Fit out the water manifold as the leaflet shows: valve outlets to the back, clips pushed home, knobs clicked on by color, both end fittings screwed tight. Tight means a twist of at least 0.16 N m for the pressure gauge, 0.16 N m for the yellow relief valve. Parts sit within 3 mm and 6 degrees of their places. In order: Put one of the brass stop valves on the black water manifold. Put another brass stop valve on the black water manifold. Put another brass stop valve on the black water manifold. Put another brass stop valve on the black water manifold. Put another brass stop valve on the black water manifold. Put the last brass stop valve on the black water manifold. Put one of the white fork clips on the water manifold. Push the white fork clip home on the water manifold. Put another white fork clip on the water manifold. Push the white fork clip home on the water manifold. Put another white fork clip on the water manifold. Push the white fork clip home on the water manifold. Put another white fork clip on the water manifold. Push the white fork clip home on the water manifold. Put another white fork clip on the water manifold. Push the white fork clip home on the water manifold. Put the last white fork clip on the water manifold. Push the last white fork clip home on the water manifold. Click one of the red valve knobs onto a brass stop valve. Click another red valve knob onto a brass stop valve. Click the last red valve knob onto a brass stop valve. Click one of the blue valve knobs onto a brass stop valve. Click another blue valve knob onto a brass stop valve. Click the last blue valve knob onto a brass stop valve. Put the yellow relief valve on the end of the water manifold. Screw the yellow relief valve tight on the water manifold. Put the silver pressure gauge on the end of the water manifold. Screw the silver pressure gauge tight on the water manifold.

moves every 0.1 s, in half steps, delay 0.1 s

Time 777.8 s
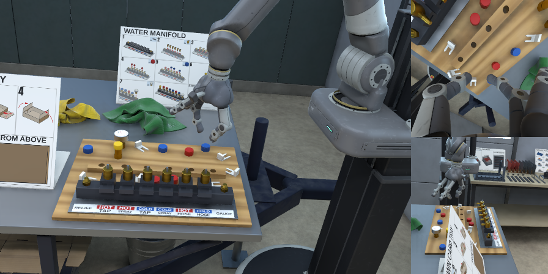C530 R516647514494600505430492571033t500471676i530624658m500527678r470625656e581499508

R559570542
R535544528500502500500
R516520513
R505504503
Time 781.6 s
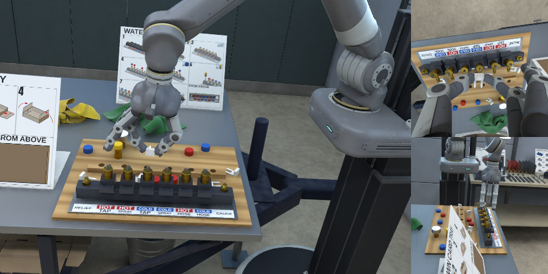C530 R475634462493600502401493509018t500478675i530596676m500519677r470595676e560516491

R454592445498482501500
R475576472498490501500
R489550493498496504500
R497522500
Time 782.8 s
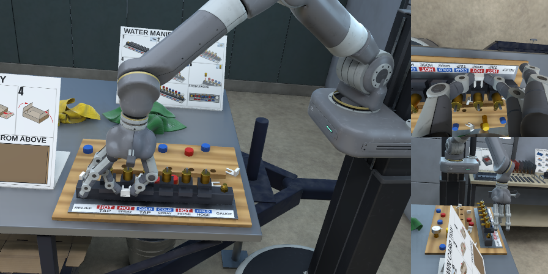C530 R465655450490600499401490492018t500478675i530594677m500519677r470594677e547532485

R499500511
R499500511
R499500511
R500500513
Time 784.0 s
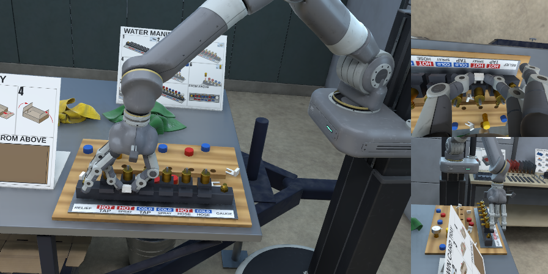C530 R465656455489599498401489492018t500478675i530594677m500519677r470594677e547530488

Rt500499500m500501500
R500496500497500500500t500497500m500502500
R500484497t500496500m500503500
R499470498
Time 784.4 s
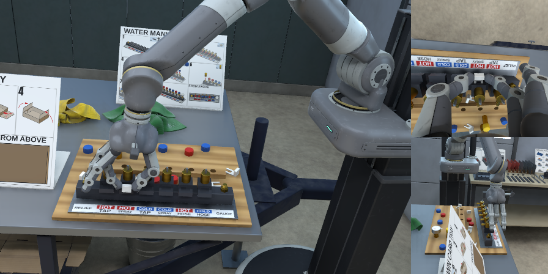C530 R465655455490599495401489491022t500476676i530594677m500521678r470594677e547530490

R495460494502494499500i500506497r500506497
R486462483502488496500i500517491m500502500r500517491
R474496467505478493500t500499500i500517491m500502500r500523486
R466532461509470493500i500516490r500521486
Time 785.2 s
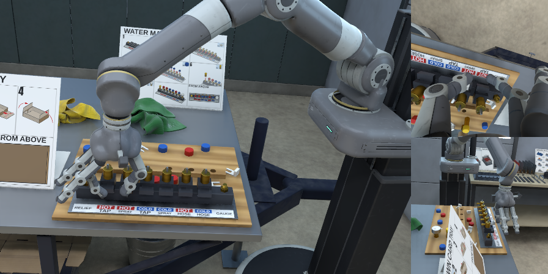C530 R458656447496600499404496471029t500473676i530620661m500525678r470621660e541541486

Rr500503497
R500500500r500503497
Rr500503497
R499500506r500503497
R497498510r500506495
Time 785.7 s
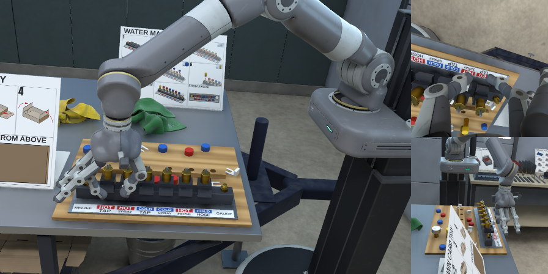C530 R458656447495600498405495470029t500473676i530624657m500525678r470619662e541541486

R499498511
R499500511r500505496
R500500513r500503497
R500498513
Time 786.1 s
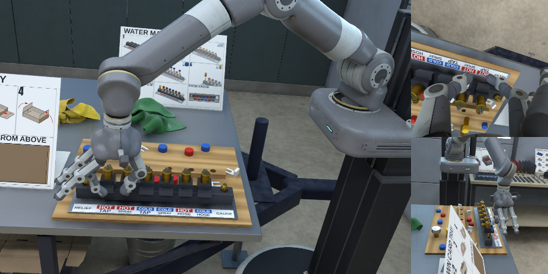C530 R458656449495600498405495471029t500473676i530624657m500525678r470623658e540540487

R499498511
R499500511
R499500511
R499500511
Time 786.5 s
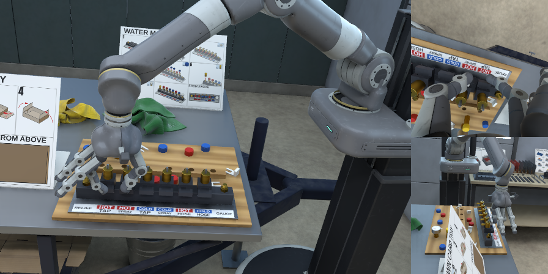C530 R458656452495600498405495471029t500473676i530624657m500525678r470624657e540539488

R500500510
R501500507
R499498506
Rt500499500
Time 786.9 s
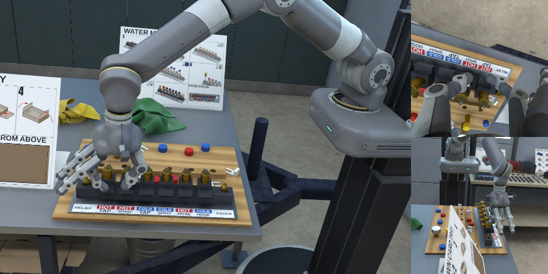C530 R458656454495600498405495471029t500473676i530624657m500525678r470625657e540539489

R501500504
Rt500499501
Rt500498501
hold
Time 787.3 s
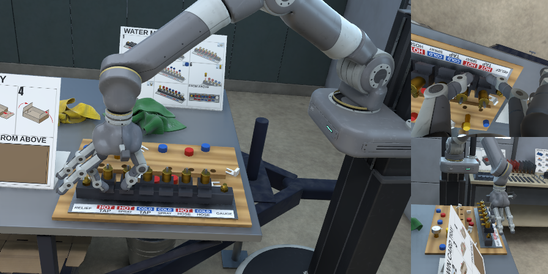C530 R458656454495600498405495471029t500473676i530624657m500525678r470625657e541539490

R498498501
R499496496
R501490492501500502500
R503476495501502502500
R514454504500510500500t500498500m500502500
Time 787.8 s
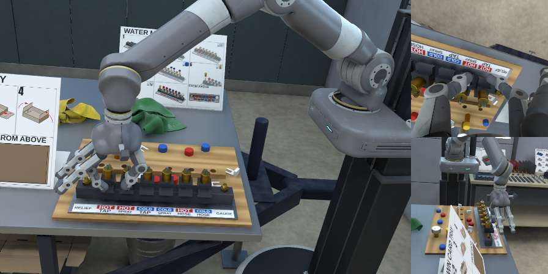C530 R457655453495600498404495471030t500472676i530624657m500525678r470625657e541538489

R533428519500530500500t500499500
R559422535500554500500
R587442551500576500500
R603468561500592500500
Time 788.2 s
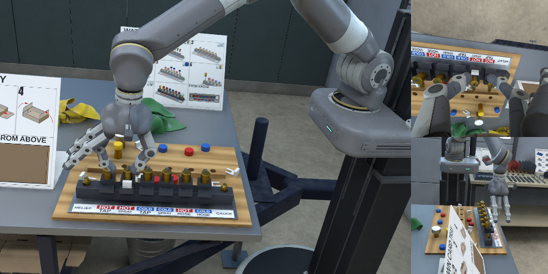C530 R465641457494600500400494494033t500471676i530624657m500527678r470625657e550526490

R611486568502600499500
R612496569502600499500
R611502568502600499500
R611502568502600499500
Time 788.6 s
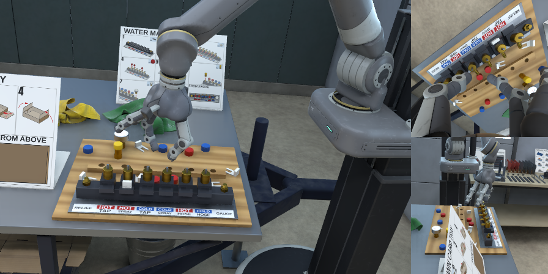C530 R488637471494600503422493562033t500471676i530624657m500527678r470625657e569509491

R611502568502600499500
R611514568500602497500
R611538568502602496500
R608566568503598498500
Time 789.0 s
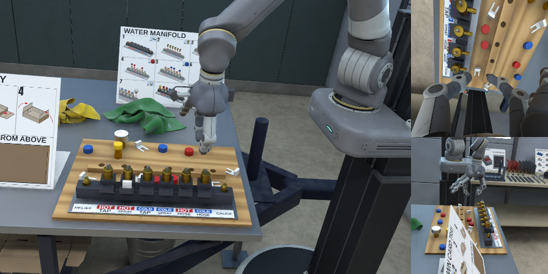C530 R513638486498600506488494599033t500471676i530624657m500527678r470625657e584501495

R601590563503592498500e487508490
R589592554502580499500e465518485
R562570540502556499500
R536540525502532499500
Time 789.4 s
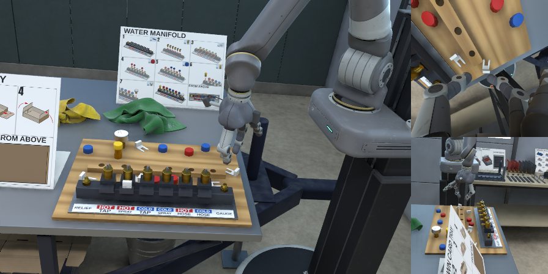C530 R535656500504600506555493583033t500471676i530624657m500527678r470625657e583502493

R516516510502514499500
hold
hold
hold
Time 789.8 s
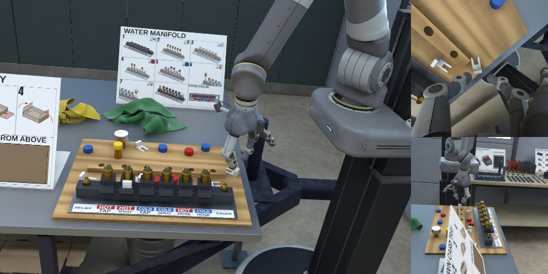C530 R540661503505600506567492574033t500471676i530624657m500527678r470625657e579504492

R499506498500498500500
R498514497499496498500
R499524498
R498532501
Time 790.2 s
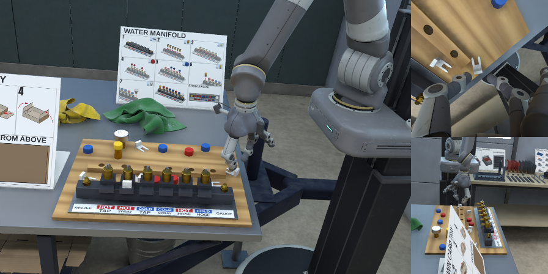C530 R539663503506600506566492575033t500471676i530624657m500527678r470625657e578505491

R500528500
R500518500t500505500m500496500
R500510500t500506500m500495500
Rt500506500m500495500
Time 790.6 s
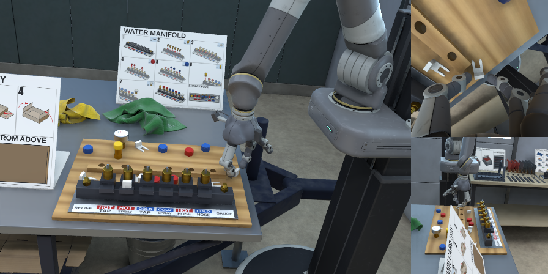C530 R539668503506600506566492575032t500471676i530624657m500526678r470625657e572508490

R500502500t500506500m500495500
Rt500506500m500495500
Rt500501500m500499500
Rt500504498i500498502m500494498r500498502
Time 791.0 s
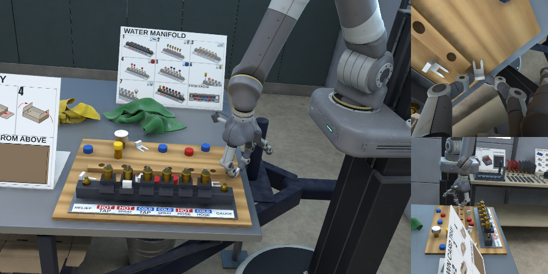C530 R539669503506600506566492575021t500478676i530624657m500522678r470625657e571508490

Rt500507496i500495505m500488495r500493506
Rt500510496i500493506m500485494r500493506
R500498500i500492506r500492506
R500484500i500492506r500492506
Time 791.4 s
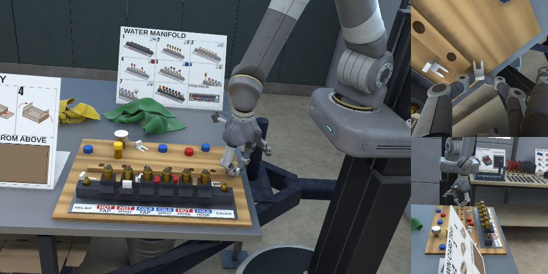C530 R539669503506600506566492575019t500479675i530621661m500520678r470620661e571508490

R500462500500496500500i500492506m500486495r500492506
R498430494498480501500i500492505r500492505
R493404485500458500500i500492505r500492505
R490398475500430500500i500492505r500492505
